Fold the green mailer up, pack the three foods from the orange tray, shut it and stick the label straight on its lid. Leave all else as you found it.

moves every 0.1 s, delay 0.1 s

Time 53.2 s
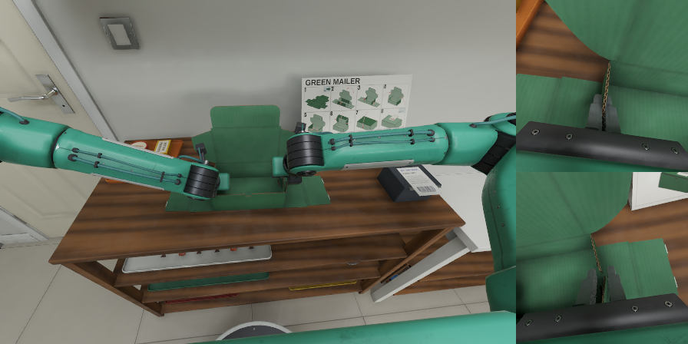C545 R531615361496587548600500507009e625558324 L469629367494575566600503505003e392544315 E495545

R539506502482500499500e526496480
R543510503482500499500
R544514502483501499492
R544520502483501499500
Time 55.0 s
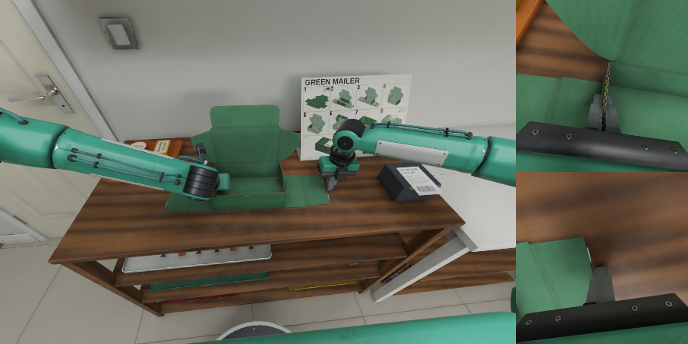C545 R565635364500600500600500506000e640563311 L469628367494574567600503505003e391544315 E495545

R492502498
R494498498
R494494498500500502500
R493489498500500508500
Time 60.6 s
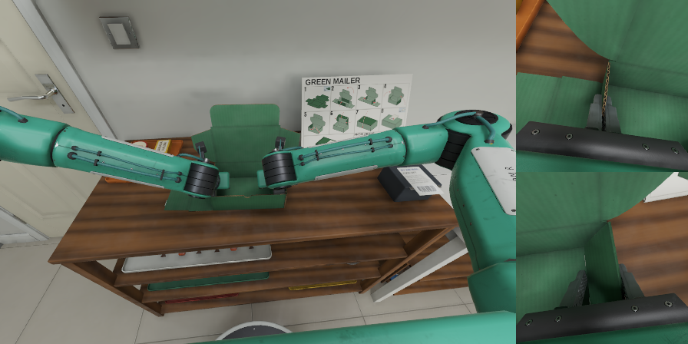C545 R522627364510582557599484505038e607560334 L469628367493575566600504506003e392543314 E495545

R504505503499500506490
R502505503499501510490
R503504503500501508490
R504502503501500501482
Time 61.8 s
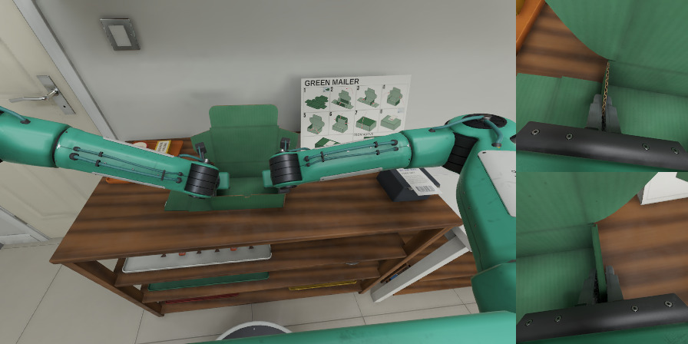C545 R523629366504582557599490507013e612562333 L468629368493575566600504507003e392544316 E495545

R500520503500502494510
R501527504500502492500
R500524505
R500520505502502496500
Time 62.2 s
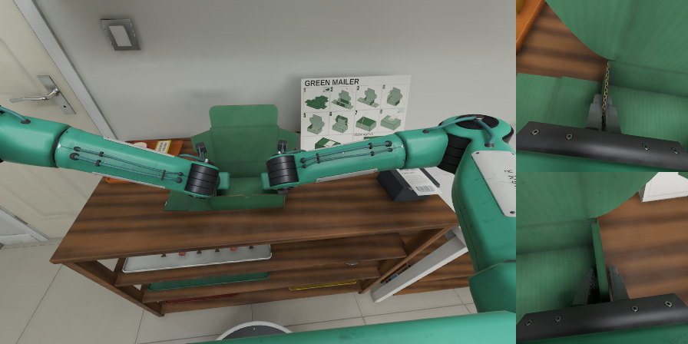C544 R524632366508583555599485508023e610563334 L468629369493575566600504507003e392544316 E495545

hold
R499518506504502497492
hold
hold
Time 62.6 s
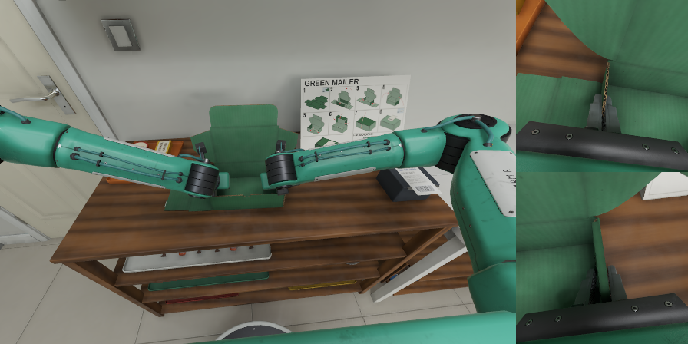C544 R524632366509584554598484508019e609562334 L468629369493575566600504507003e392544316 E495545

hold
R499514504503501499500 L501502499501501502523
R498510503501500500500 L501499498500501502500
R499509503501499499507 L499490494494501501500
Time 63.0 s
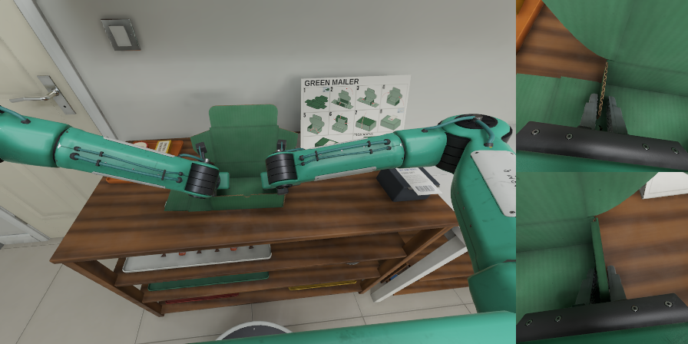C545 R524632366508585552599486508018e610562333 L469628368493576565600505506026e392543316 E495545

L498479488488500499500
L498472485485499497500
L498473484483499497495e490476487
L490478487484499497500
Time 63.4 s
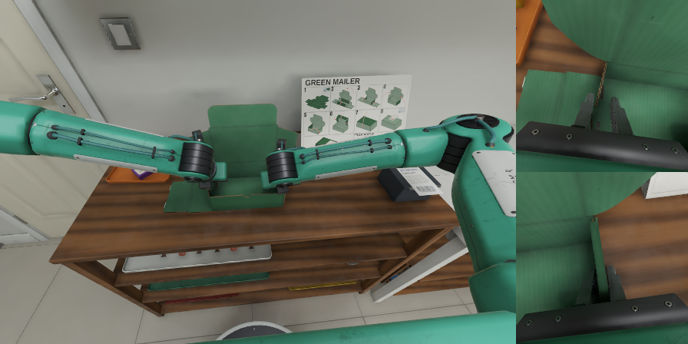C545 R524632366508585552599486509018e610562333 L468620363495586551600503506026e390537312 E495545

L480483489485499497484
L465493493488499498500
L455504496491500499497e468507475
L451512498490500500500e471511477
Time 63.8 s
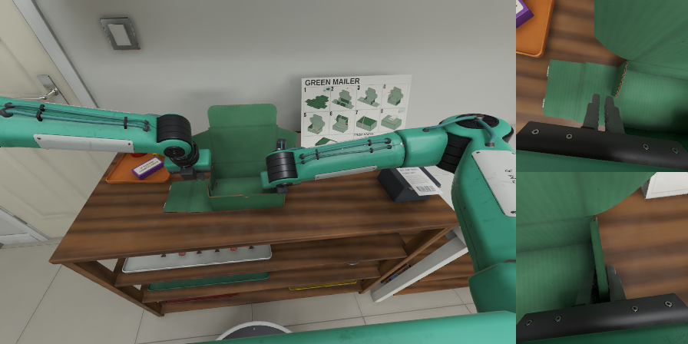C545 R524632366508585552599486509018e610562333 L455615358498595531600500506003e377533301 E495545

L452516498488500500495e476511480
L454521498486500499500
L456524498485500499500
L461528498485500500500
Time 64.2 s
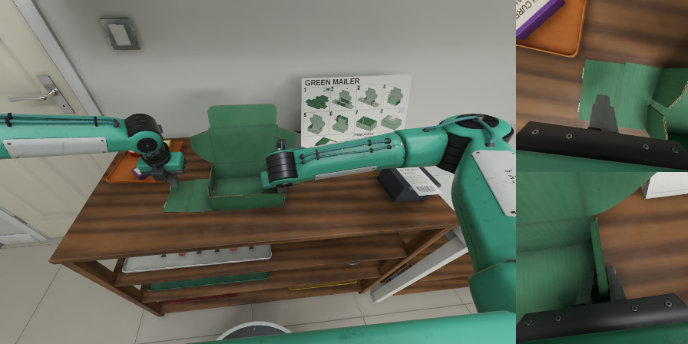C545 R524632366508585552599486509018e610562333 L435624357500599512600500506000e368540293 E495545

L468530498488500500500
L482523499493500500500
L493512500
L500506500
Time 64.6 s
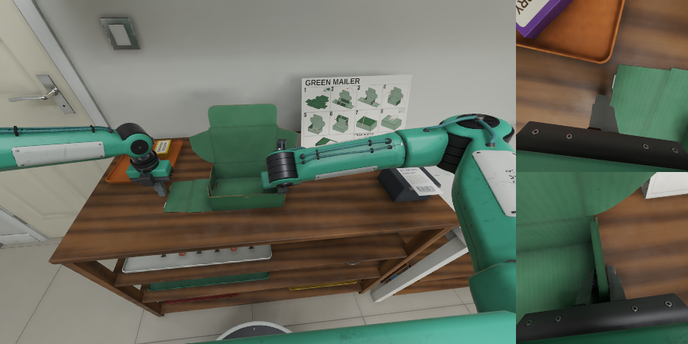C545 R524632365508585552599486509018e610562333 L426633356500600500600500506000e367545293 E495545

L501506499e503499503
L501504500
hold
hold
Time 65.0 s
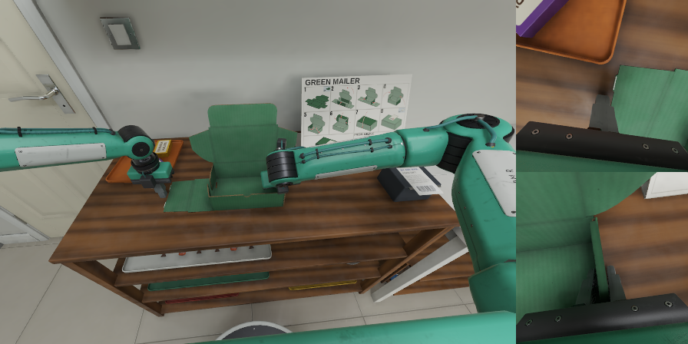C545 R524632366508585552599486509018e610562333 L426634356500600500600500506000e367544293 E495545

L505501498500499500500
L509501495500498500500
L509501495
hold
L504497499
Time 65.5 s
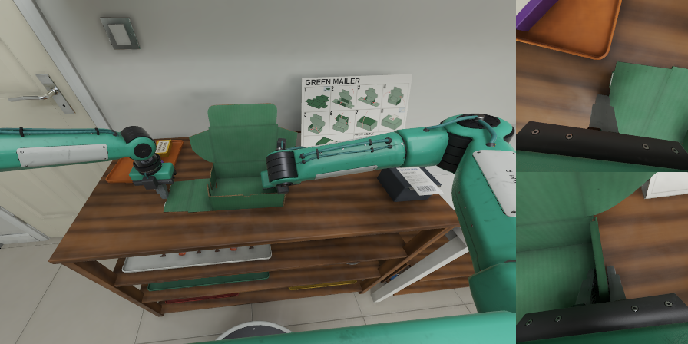C545 R524632366508585552599486509018e610562333 L428634355499600500600501508000e368544294 E495545

L504492499500500498500
L505488499501500492500
L506486500501500486500
L508485500501500482500
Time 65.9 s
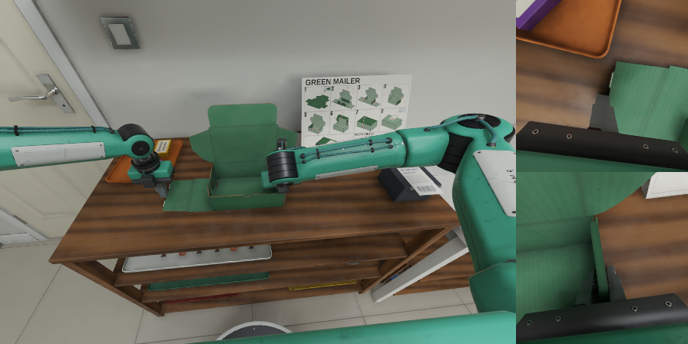C545 R524632365507585552599486509018e611562333 L428631355506600501599494508000e364545290 E495545

L510484500501500481500
L514484500502500481500
L518485501502500481500e491508488
L523487501501500485500
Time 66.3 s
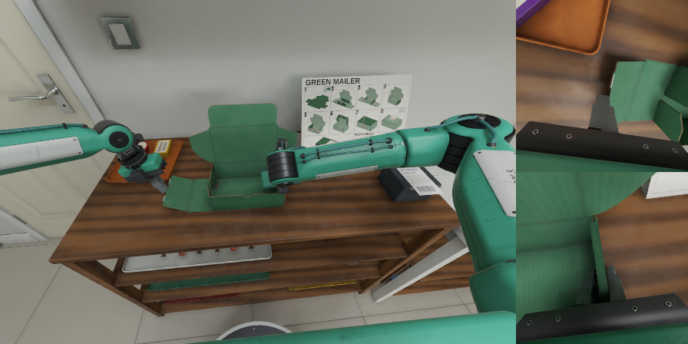C545 R524632366507585552599486509018e611562333 L431625355528596503596472508000e360549283 E495545

L527490502501500490500
L531497502
L531506502499501501500
L523521501498501509500
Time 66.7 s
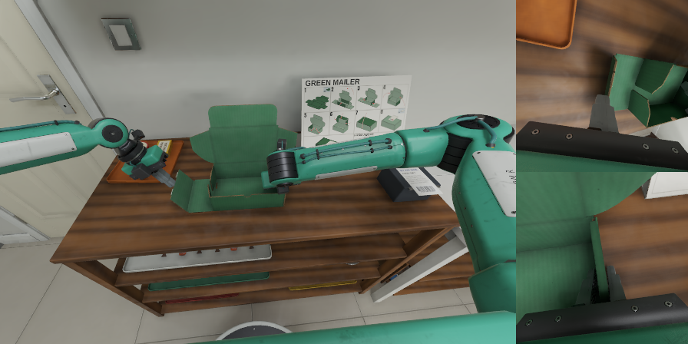C544 R524632366507585552599486509018e611563334 L441619357543590505590457508000e361550286 E495545

L512527502499500515510
L500526499499500518500e522487525
L492524498499500518536e521487522
L487515499499500516500e514491514
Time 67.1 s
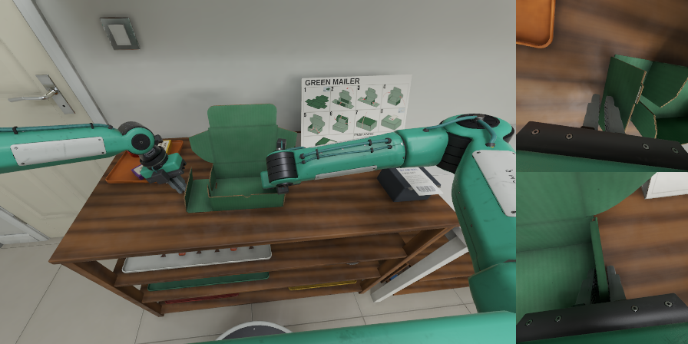C545 R524632366507585552599486509018e610562333 L444630356522597502597478508020e369545296 E495545

L485506499499500513533
L485502499499500512500
L487500499499500511500
L491501499
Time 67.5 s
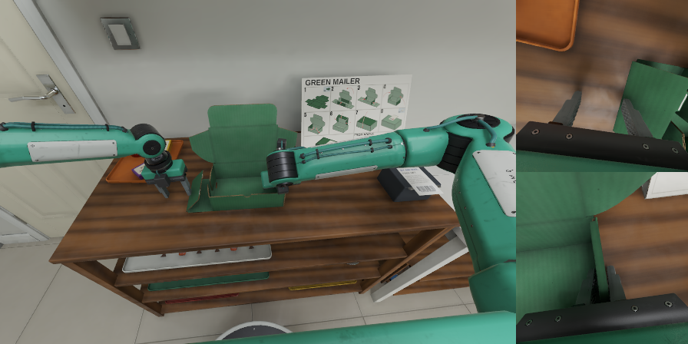C545 R524632366507585552599486509018e610562333 L439632356506600501599494508064e372543298 E495545

L496501500500500503500
hold
L501499500
hold
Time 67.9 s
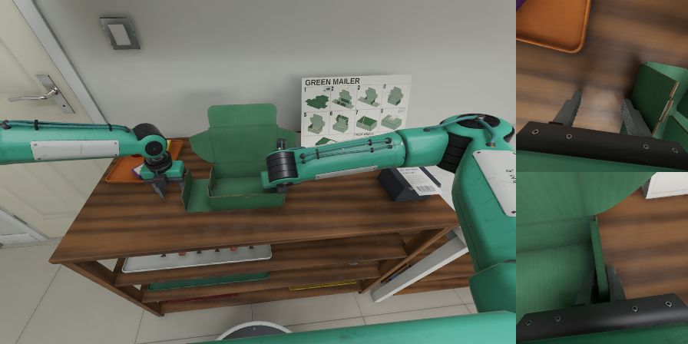C545 R524632366507585552599486509018e610562333 L436632356500600500600500508064e372542298 E495545

hold
hold
L501500500
hold
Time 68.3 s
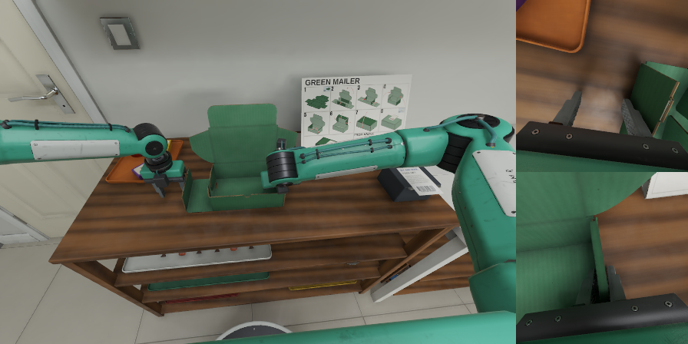C545 R524632366507585552599486509018e610562333 L436632356500600500600500508064e372541298 E495545

L501500500
hold
hold
L504504500
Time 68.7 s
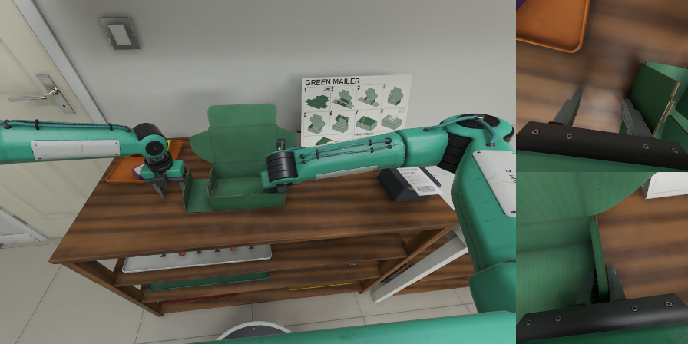C545 R524632366507585552599486509018e610562333 L436632356500600500600500508064e373541298 E495545

L506508499
L505507499
L504505499
L503500499
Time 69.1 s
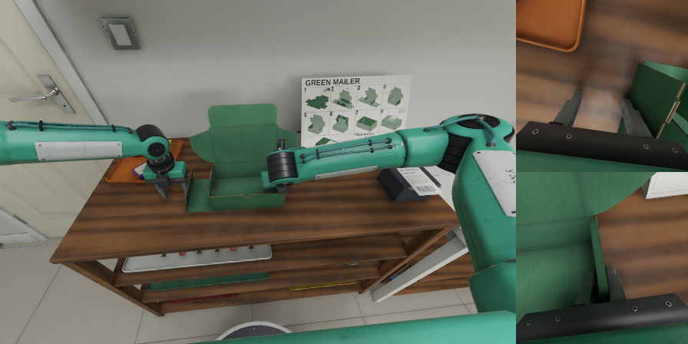C545 R524632366507585552599486509018e610562333 L437633356500600501600500509063e373542299 E495545

L503494499499500500500
L507484500500500497500
L511475501502500494500e497491494
L516474504507500494500
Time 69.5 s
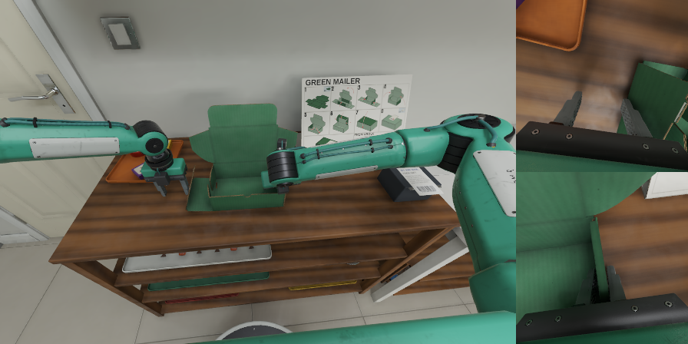C545 R524632366507585552599486509018e611562333 L439627356504600501600496509063e372540297 E495545

L521476508513500496500
L524480508517499498500
L525485507519499500500
L524490505519499501500
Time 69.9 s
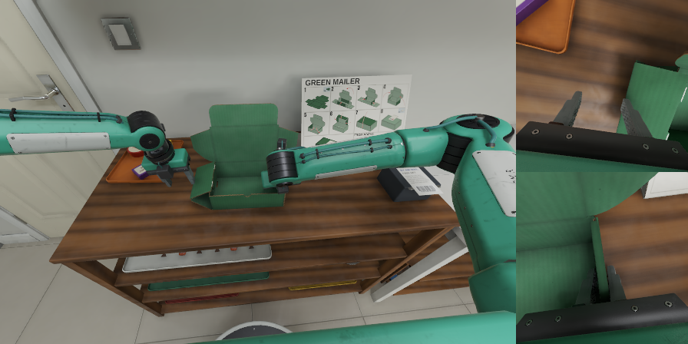C545 R524632366508585551599486508018e610562333 L447618359506597523599492509063e372535296 E495545

L522491503519498501500
L514490502518498500500e502494500
L509486500517499499500e499495496
L519486501514499497500e504498504
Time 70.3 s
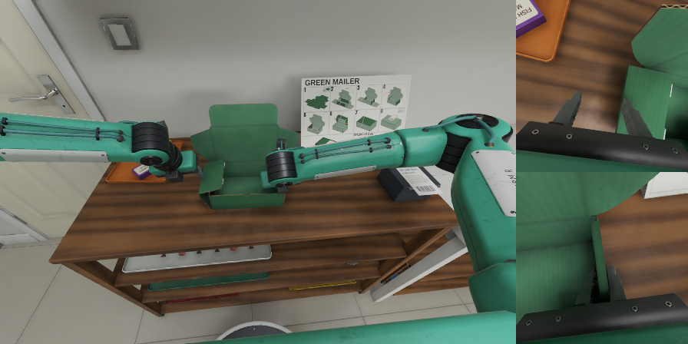C545 R524632366508585551599486508018e610562333 L453613359505587548599490509064e372533295 E495545

L532493502510499495500e512503515
L534503503506499492500e512510517
L528511502503500490492e508515513
L525514501501500495500
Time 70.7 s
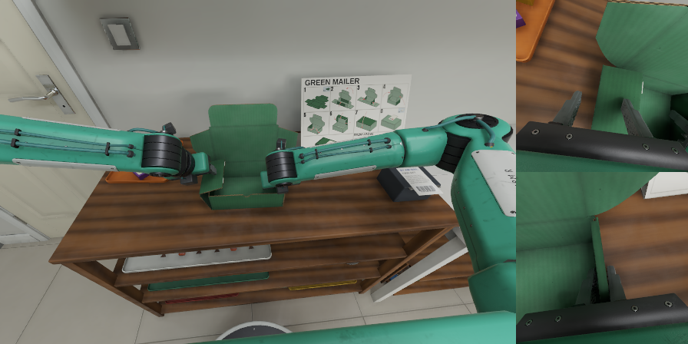C545 R524632366508585551599486508018e610562333 L465613360513581557597479509056e376536300 E495545

L525514502500500502495
L517517502499500510500
L504521501498500516495
L498522500498500519500e534494522
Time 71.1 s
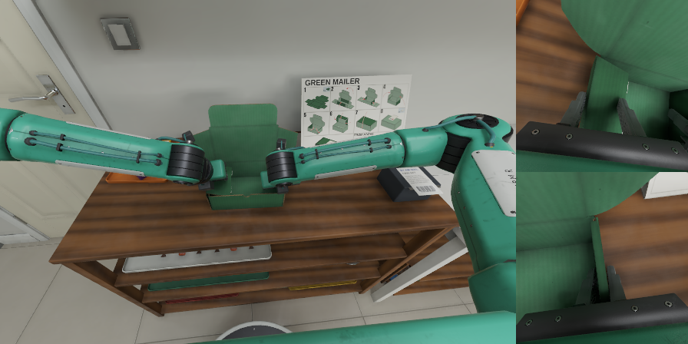C545 R524632366508585551599486508018e610562333 L472620361502583556599491509046e388537311 E495545

L497520500499500518504e535494520
L495516504499500518500
L493511508499500515474
L492507507499500505500
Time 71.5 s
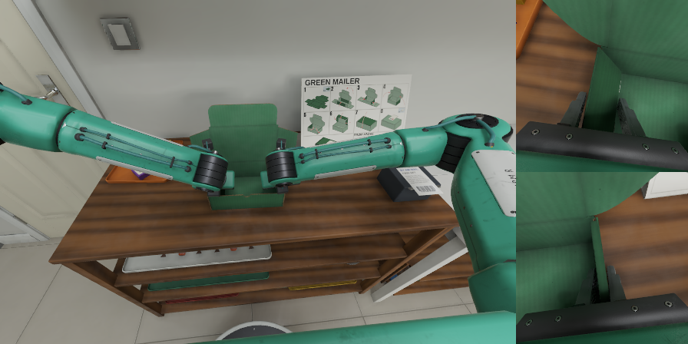C545 R523632366508585551599486508018e609562333 L470627363482582555598516509047e401535318 E495545

L492503503500500495462
L496503502501500490500
L499504502501499493500
L497505503500498501500
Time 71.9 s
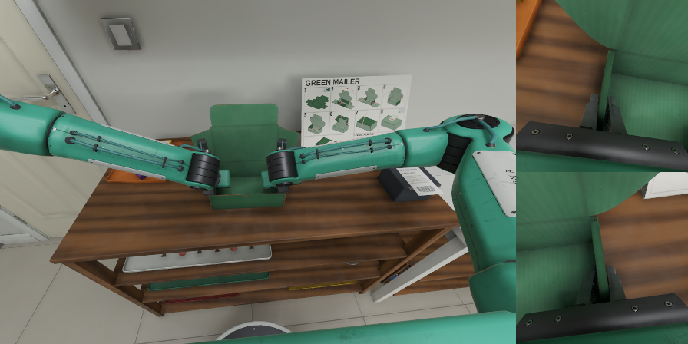C545 R524632366508585551599486508018e610562333 L468627363492583555600504508012e393538314 E495545

L496506504500498507500
L496510504500499508500
L497514504500499507497
L497515504
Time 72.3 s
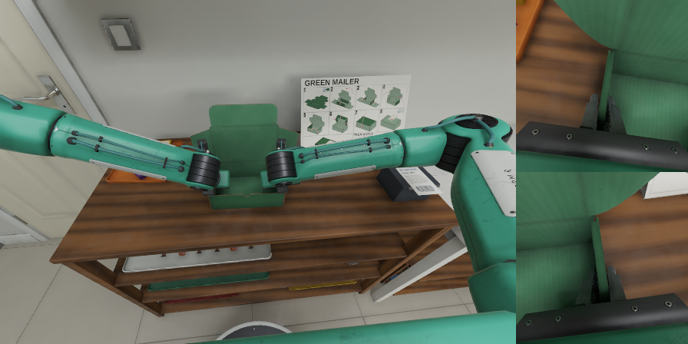C544 R524632367508585551599486508018e609562334 L468627364487582556599510507014e395538316 E495545

hold
hold
hold
hold
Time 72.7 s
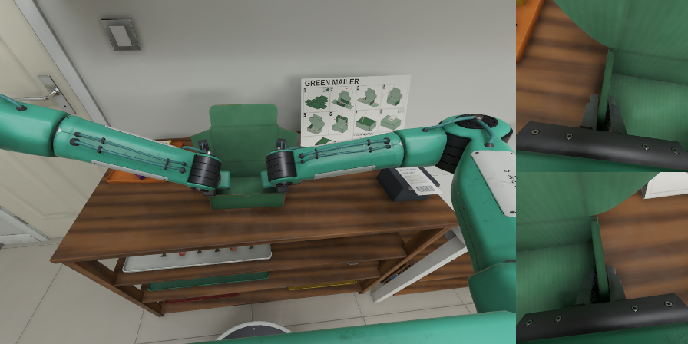C544 R524632367508585551599486508018e610562334 L468628364488582556599510507013e395538316 E495545

hold
L497520504499498506510e517505510
L497527505498498508500
L498522505499498507500
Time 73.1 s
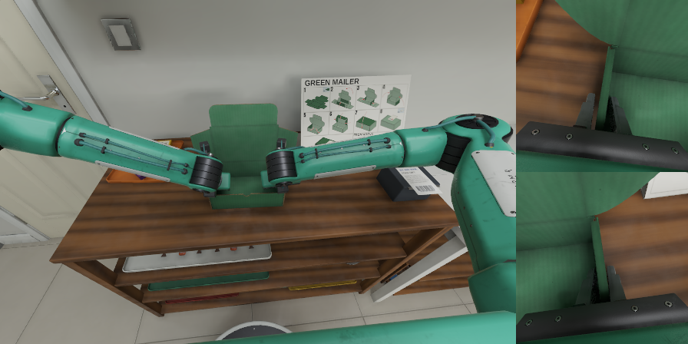C544 R524632367508585551599486508018e610562334 L467630364484583554599514507023e398538318 E495545

L498518506
hold
L499517507503498502492
hold
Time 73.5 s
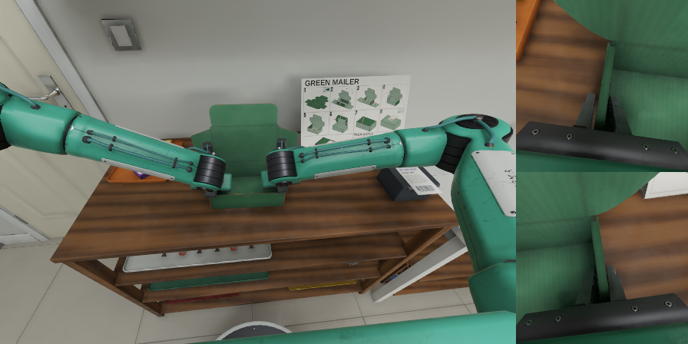C544 R524632367508585551599486508018e610563334 L467631364483584552598516506023e399538319 E495545

hold
hold
R501500505505500500515 L495504509504499501514
R503491508506501502517e505494498 L493491510504501499517
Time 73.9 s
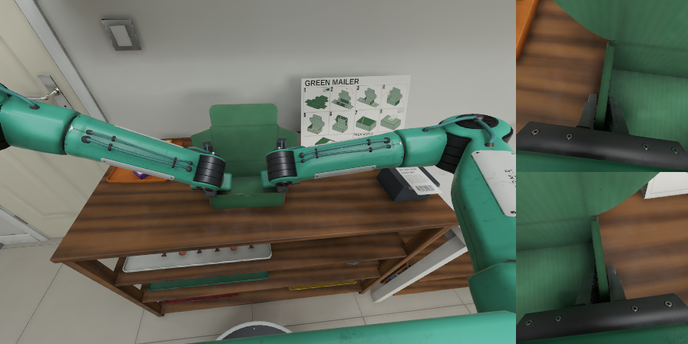C544 R524631367508585552599486508018e610562334 L467630364484584552599515506030e398537318 E495545

R501481502502501505500e511490496 L497479502500500494500
R496473489496500509503 L505469488494499489504
R495464482491500509500 L506459482490499490500
R499463483488500507500 L501458484486499493512
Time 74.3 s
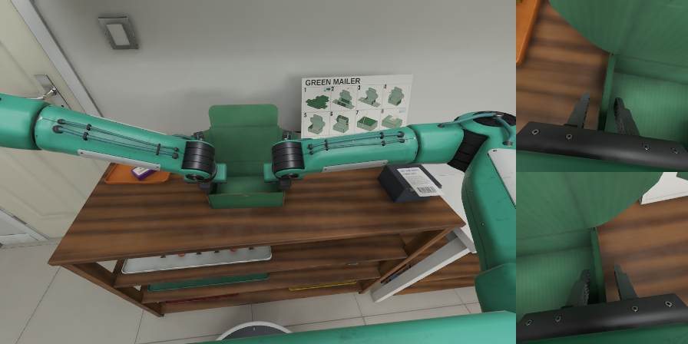C545 R523622363500588547600497507038e615558330 L467619361494589544600504506039e390532310 E495545

R511468489490500504500e517483489 L487468488484497495500
R524475493493500501496 L473480491483496497513e478494480
R536486494498500500500 L462489492483495498500e476500480
R543494495502500500497 L458494491483494498513e475506481
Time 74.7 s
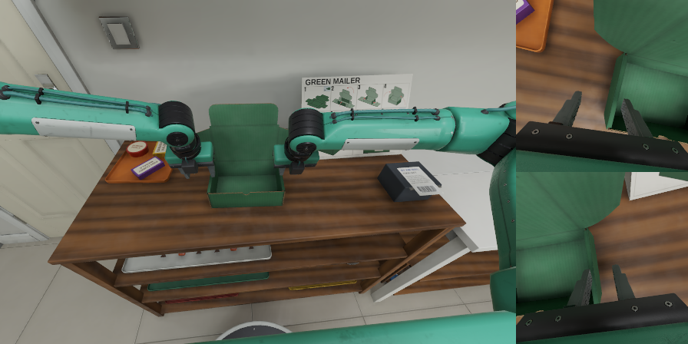C545 R532610360497593537600500507034e626552323 L458609356498598521599500511064e381528301 E495545

R546499496504500500500 L456496491483494498500e476509482
R542500497504500500500 L459497492485494498500e481509485
R527500498503500500500 L474498495490496499500
L491500497
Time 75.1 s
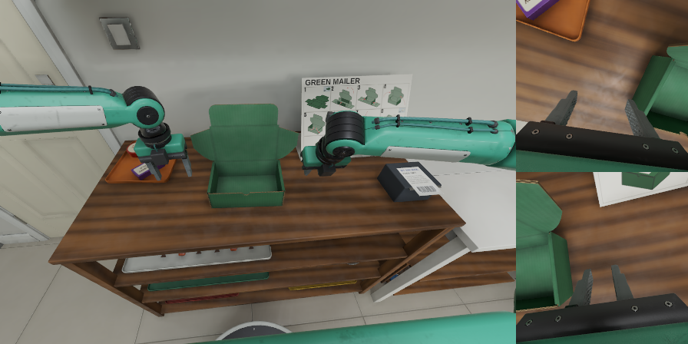C545 R549610359497591542600500507031e640553311 L442608353501600500598499519077e372531294 E495545

hold
hold
hold
R500500498
